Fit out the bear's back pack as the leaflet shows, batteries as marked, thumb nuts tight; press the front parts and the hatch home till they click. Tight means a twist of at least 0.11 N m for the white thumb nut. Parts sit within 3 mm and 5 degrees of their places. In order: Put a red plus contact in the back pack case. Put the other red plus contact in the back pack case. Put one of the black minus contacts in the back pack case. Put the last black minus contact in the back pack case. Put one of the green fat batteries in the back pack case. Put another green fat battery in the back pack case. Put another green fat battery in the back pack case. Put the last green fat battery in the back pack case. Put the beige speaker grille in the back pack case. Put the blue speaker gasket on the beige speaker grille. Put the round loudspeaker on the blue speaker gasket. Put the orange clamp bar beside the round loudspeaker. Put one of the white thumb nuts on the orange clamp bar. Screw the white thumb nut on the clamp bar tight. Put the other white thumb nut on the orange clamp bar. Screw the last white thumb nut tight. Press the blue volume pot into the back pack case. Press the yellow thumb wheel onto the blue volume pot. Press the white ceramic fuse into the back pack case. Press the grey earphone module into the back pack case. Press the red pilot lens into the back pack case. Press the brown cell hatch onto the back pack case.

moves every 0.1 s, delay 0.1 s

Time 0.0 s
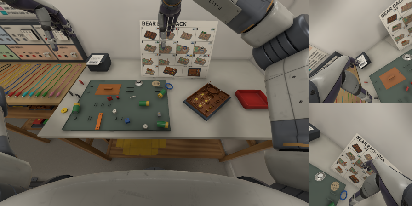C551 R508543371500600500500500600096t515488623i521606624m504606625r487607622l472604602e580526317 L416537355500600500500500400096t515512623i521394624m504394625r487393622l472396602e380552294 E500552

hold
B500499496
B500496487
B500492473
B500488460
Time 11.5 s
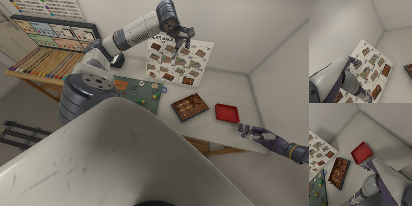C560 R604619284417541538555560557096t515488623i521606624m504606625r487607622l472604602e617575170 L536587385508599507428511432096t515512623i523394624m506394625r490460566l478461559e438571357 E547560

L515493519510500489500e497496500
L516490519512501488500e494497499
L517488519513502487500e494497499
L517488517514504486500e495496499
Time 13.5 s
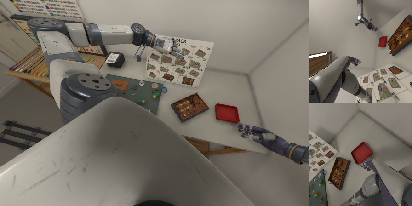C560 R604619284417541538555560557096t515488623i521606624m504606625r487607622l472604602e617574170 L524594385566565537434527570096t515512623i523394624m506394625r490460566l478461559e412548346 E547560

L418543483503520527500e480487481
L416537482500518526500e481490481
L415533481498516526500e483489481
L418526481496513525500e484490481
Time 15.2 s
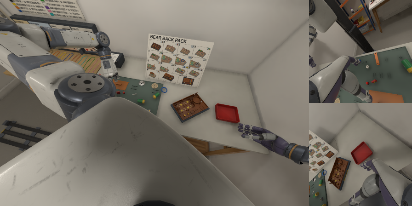C560 R604619284417541538555560557096t515488623i521606624m504606625r487607622l472604602e617574170 L434622359500600500472500596096t515512623i523394624m506394625r490460566l478461559e393537324 E547560

L500513500t500488501i500515501m500512500
L500522500t500486501i500512500m500512500
L501527501t500488500i501511500m500512500
L500525501t500488500i500512500m500512500
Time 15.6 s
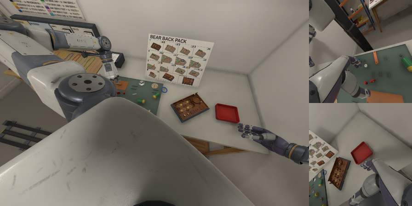C560 R604619284417541538555560557096t515488623i521606624m504606625r487607622l472604602e617574170 L434628359500600500472500596075t515498624i523410625m506407625r490460566l478461559e394538326 E547560

L500520500500500500500t500488500i500512500m500512500
L500513499t500489500i500512500m500512500
L500508499t500490500i500512500m500512500
L500504500t500491500i500512500m500512500
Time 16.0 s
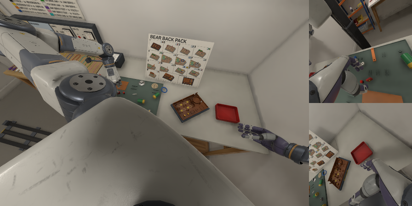C560 R604619284417541538555560557096t515488623i521606624m504606625r487607622l472604602e617574170 L434636359500600500472500596044t515484624i524427626m506423625r490460566l478461559e397539330 E547560

Lt500490500i500506500m500512500
Lt500490500i500504500m500505500
Lt500496500m500504500
Lm500501500
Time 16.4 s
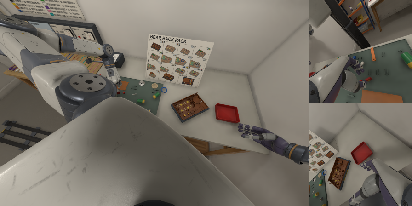C560 R604619284417541538555560557096t515488623i521606624m504606625r487607622l472604602e617574170 L434636359500600500472500596022t515472625i524436626m506435626r490460566l478461559e397540331 E547560

Lt500494498i500504499m500505499r500500499l501499500
Lt500499500i500501500m500501500r500499500
Lt500499500r500500501
Li500498500r500500501
L500502500i500499500
L500505500500501500500
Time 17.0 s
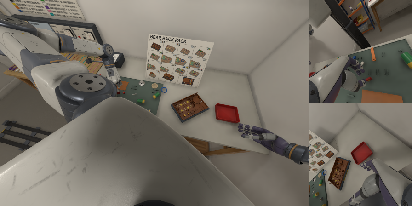C560 R604619284417541538555560557096t515488623i521606624m504606625r487607622l472604602e617574170 L434636359500600500472500596018t515470624i524437625m506437625r490460566l479460559e397540331 E547560

L500509500
L500513500500502500500
L500516500
L500517500500501500500
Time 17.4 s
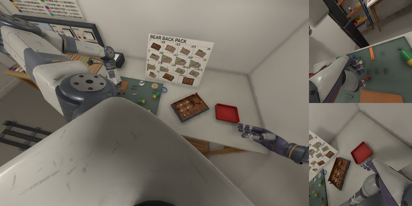C560 R604619284417541538555560557096t515488623i521606624m504606625r487607622l472604602e617574170 L434640359500600500474500597018t515470624i524437625m506437625r490460566l479460559e398541332 E547560

L500515499500501500500
L499512499
L500509500
L500506500
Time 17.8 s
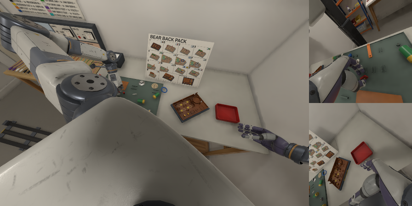C560 R604619284417541538555560557096t515488623i521606624m504606625r487607622l472604602e617574170 L434646359500600500475500597018t515470624i524437625m506437625r490460566l479460559e401542335 E547560

L500503500
hold
hold
Lt500496500i500505500m500505500
hold
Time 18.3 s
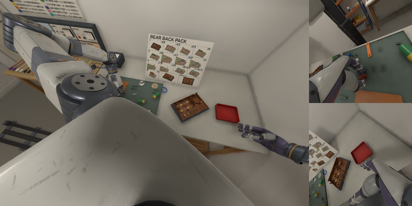C560 R604619284417541538555560557096t515488623i521606624m504606625r487607622l472604602e617574170 L434647359500600500475500597018t515470624i524437625m506437626r490460566l479460559e401543336 E547560

Lt500496500i500506500m500506500
Lt500496500i500506500m500505500
Lt500496500i500506500m500505500
Lt500501500i500506500m500506500
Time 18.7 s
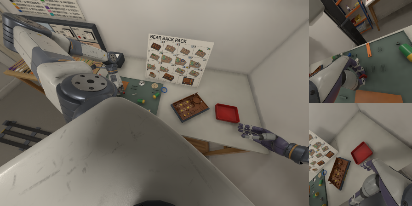C560 R604619284417541538555560557096t515488623i521606624m504606625r487607622l472604602e617574170 L434647359500600500475500597006t515465625i524444626m506444626r490460566l479460559e401543336 E547560

Lt500495498i499502498m500502498r500500499
Lt501487496i499503498m500503497r500500497l500500498
Lt502481493i499504497m500504496
Lt502484495i499506498r500500497l500500497
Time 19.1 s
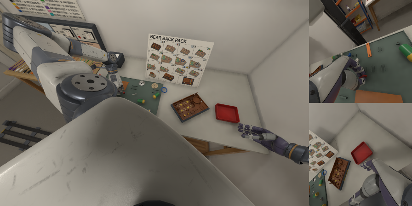C560 R604619284417541538555560557096t515488623i521606624m504606625r487607622l472604602e617574170 L434647359500600500475500597003t515463624i524446625m506446625r490460564l479460558e401543336 E547560

Li498508497m499507497r500500497
Lt501487496m499508497r500500497l501500498
Lr500500497l501499498
hold
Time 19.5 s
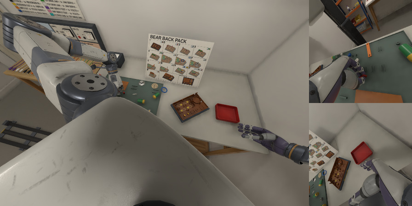C560 R604619284417541538555560557096t515488623i521606624m504606625r487607622l472604602e617574170 L434647359500600500475500597002t515463624i524446625m506446625r490460561l479460555e401543336 E547560

L500496500t502486495r500500497l500500498
L500489500
L505482498500502500500r500499498l500500498
L514476495500506500500
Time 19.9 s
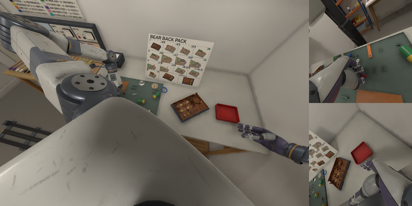C560 R604619284417541538555561557096t515488623i521606624m504606625r487607622l472604602e617574170 L434645359500600500475500597002t515463624i524446625m506446625r491460558l479460553e401542335 E547560

L529477490500511500500
L545485485500517500500r499499499l500499499
L556492481500521500500
L561496479500523500500
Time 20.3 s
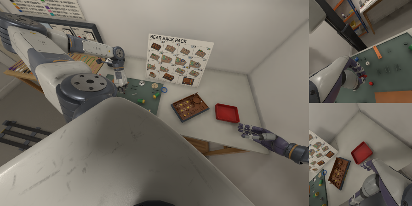C560 R604619284417541538555560557096t515488623i521606624m504606625r487607622l472604602e618574170 L448637355500600500494500600002t515463624i524446625m506446625r490459557l479459551e401542335 E547560

L562497478500522500500r500499499
L563497477499522500500
L563497478499523500500e548523535
L563497478500523500500
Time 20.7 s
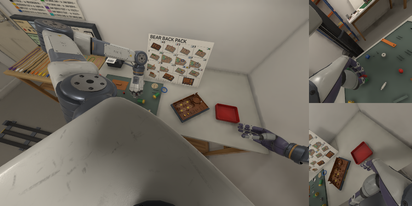C560 R604619284417541538555560557096t515488623i521606624m504606625r487607622l472604602e617574170 L474635345500600500526500597002t515463624i524446625m506446625r490458556l478459551e413550347 E547560

L563497479500523500500
L561497478500523500500
L562497478500523499500
R500500500 L562497477500523499500
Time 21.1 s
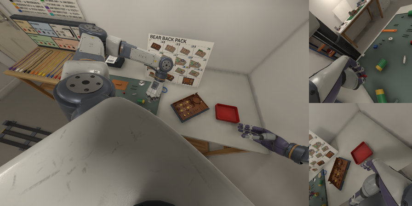C560 R604619284417541538555561557096t515488623i521606624m504606625r487607622l472604602e617574170 L499634337500600500556500583002t515463624i524446625m506446625r490458556l478459551e437559360 E547560

L562497478500522500500
L562497478500522500500e580509500
L559499479500521500500
L552502481500519499500
